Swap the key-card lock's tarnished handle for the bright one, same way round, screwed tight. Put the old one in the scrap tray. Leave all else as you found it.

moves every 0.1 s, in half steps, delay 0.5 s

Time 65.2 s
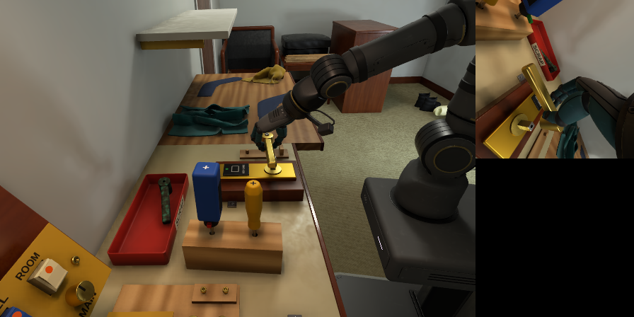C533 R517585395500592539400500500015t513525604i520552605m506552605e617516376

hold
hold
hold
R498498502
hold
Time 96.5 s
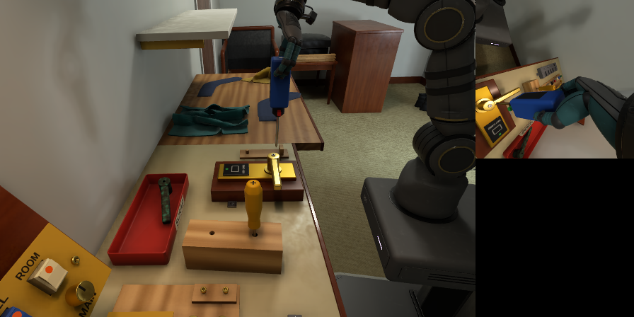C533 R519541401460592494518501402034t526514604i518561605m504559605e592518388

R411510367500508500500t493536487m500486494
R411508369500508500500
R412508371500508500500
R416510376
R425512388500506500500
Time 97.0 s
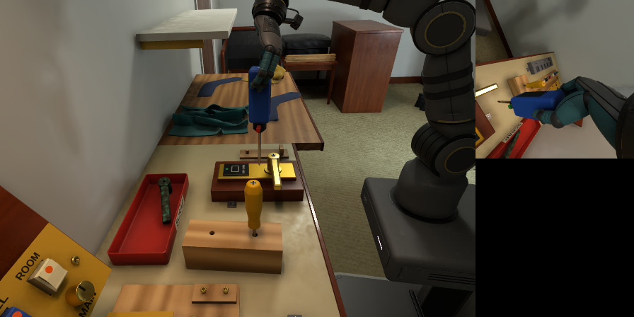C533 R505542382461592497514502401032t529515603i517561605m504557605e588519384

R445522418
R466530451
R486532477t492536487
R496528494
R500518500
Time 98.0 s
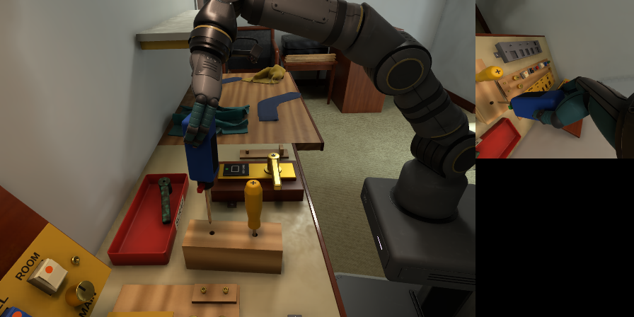C533 R481549345461592500507503400032t528514604i517561605m504558605e567532374

hold
R502496504
hold
hold
hold
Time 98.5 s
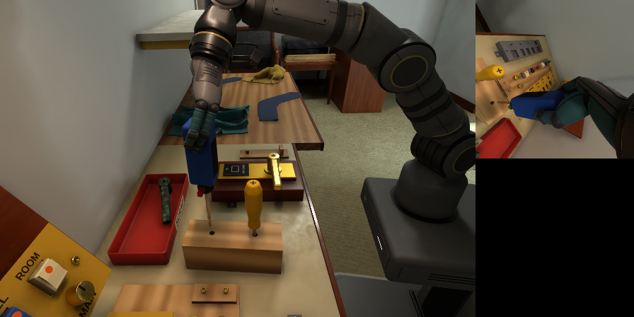C533 R481551345461592500507503400032t528514604i517561605m504558605e568531374

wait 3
Rt492536487
hold
hold
R504508502502500502500
R506518504
R506524504504500502500
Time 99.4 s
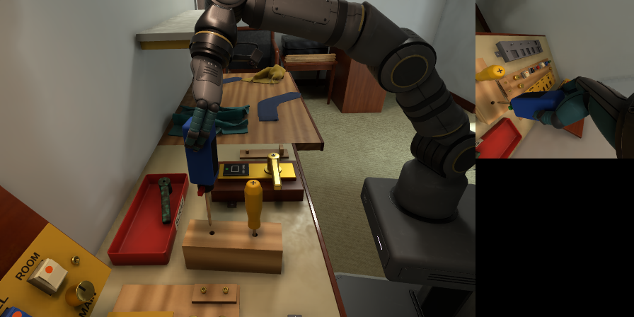C533 R481551346461592500507503400033t527514604i517561605m504558605e568531374

R504526504
R502528502
R502536502
R502548502
R502558502
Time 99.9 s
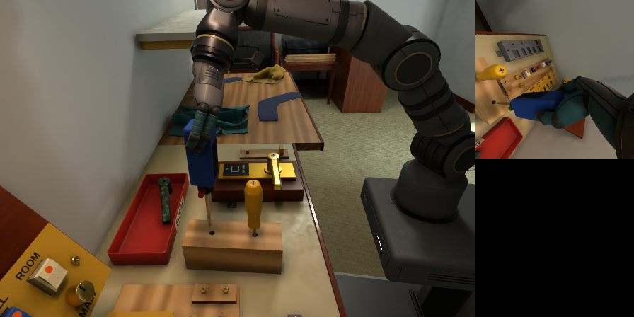C533 R481553346460592501507504400033t526514604i517562605m504558605e569530374

R500564502e511494491
R500564502
R500550502
R502536502
R502520504
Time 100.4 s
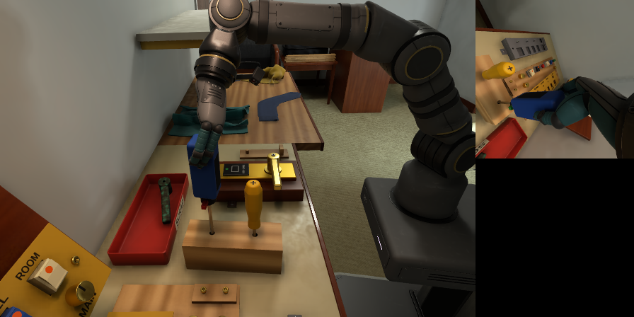C533 R482560346460592502507505400033t526514604i517562605m504558605e572528373

R502508502
hold
hold
R500498502t494528493i500485496m501489496
Rt497510499i500495499m500496499
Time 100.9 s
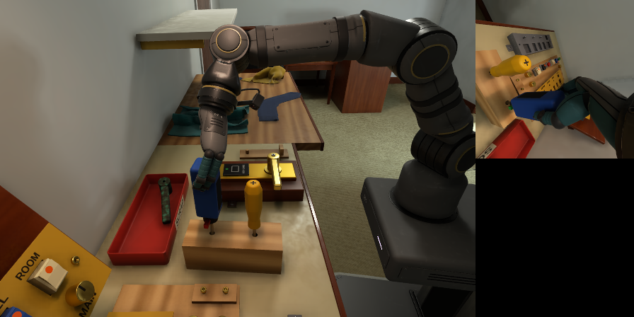C533 R482571346460592502507505400033t526514604i517562605m504558605e573527372

Rt500499500i500501500m500501500
Ri500502500
Rt500499500i500502500m500502500
Rt500499500i500502500m500502500
Rt498495500i500505500m500506500
Rt492495500i501507500m500508500
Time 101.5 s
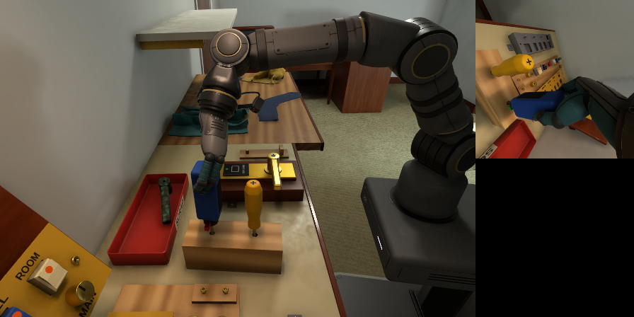C533 R481572346460592502507505400035t526513604i517562605m504559605e574527372

Rt490497500i502505500m501507500
Rt490500500i502501500
R502498502t493499500i502502500m501504500
R510494501t496494500i501507500m500508500
R522488500
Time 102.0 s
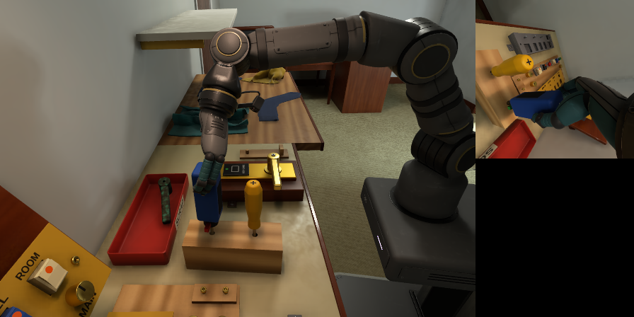C533 R482571346460592502507505400044t526509604i517567605m504564605e574527372

R546476500m500505500
R568464499t499498500
R592446499
R604434498
R604430498
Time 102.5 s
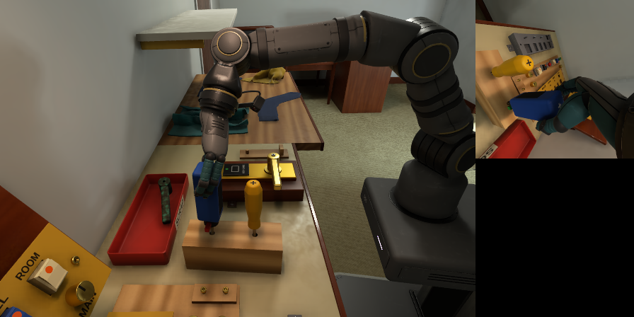C533 R482571346460592502507505400057t514504604i520574605m505574605e574527372

R596434498
R574448500
R552462500
hold
hold
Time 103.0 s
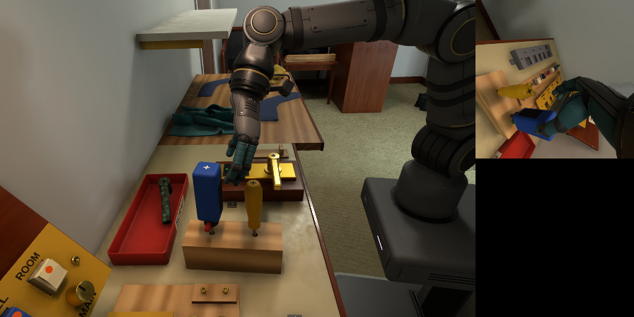C533 R499561345460592502507505400063t513501604i520577605m505577605e591518376

hold
hold
R500498502
hold
hold
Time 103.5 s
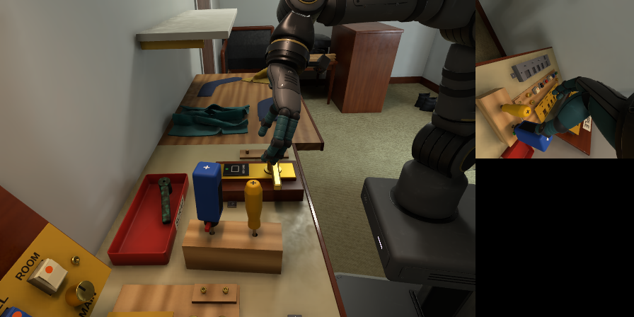C533 R509554345460592502507505400063t513501604i520577605m505577605e600516379

hold
hold
hold
hold
hold
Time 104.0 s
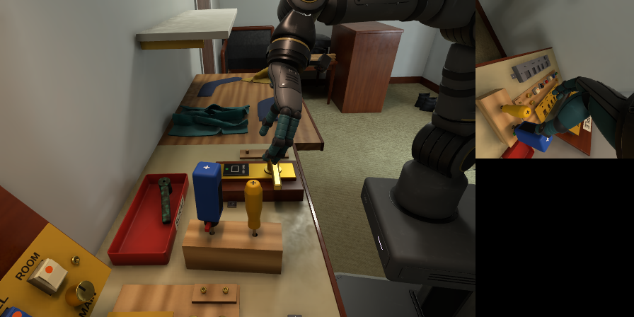C533 R509554345460592502507505400063t513501604i520577605m505577605e600516379

hold
hold
hold
hold
hold
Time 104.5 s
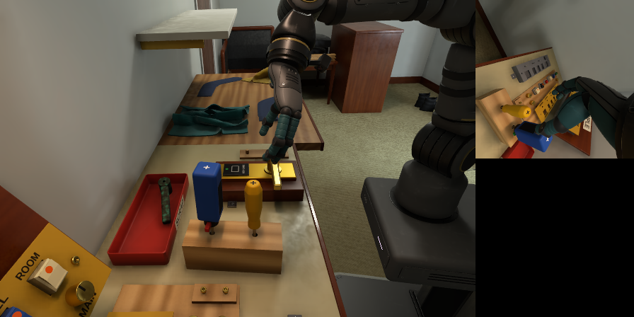C533 R509554345460592502507505400063t513501604i520577605m505577605e600516379

done
